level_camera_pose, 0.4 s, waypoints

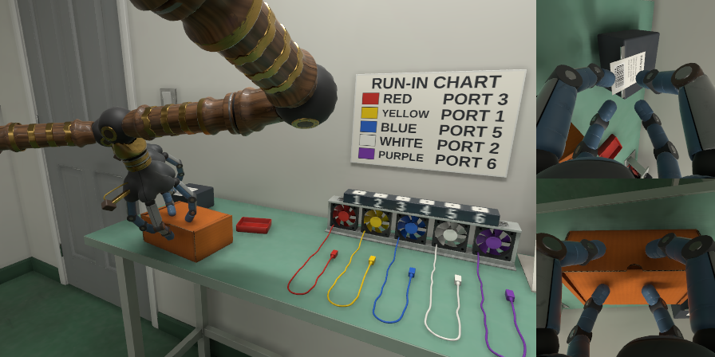R -259 328 800, 23 92 31, -19 -27 94, 77, tips 0 -48 179, 48 0 179, 0 48 179, -48 0 179. L -334 293 1063, 35 68 64, -39 -52 76, 45, tips 0 32 179, 32 0 179, 0 -33 179, -32 0 179. Base. Camera 416, 0 25 97, 100 0 0
R435582450523592531481473594077t500500500i500500500m500500500r500500500 L416573516535568564461448576045t500500500i500500500m500500500r500500500 B500500500

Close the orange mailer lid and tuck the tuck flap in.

R435579450522593530481474595063t500508500i491500500m500490500r508500500 L416576516535568564460449576045
